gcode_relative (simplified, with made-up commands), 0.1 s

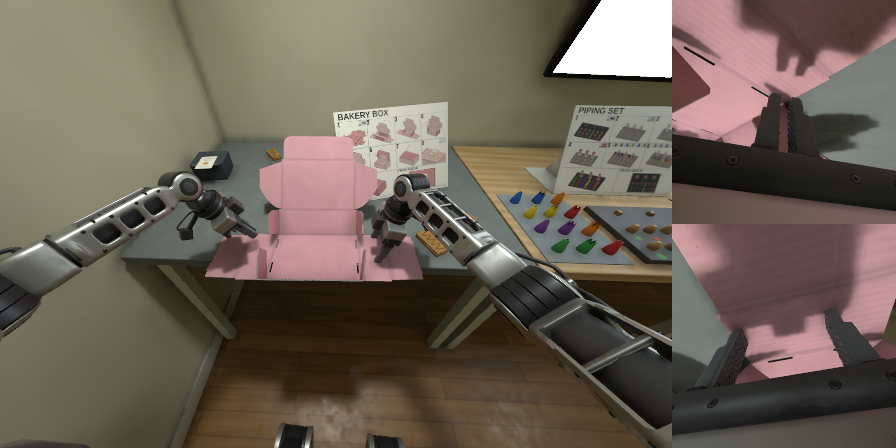R 543 -71 807, -1 24 -97, -100 -7 0, 80. L 528 281 848, 27 -38 -88, 82 58 0, 9. Base. Camera 120 8 1299, 71 7 -70, 9 -100 0

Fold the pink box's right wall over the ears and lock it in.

T2 G91 G1 X-0.2 Y0.0 Z11.5 A2.9 B2.2 C-5.2 S40.0
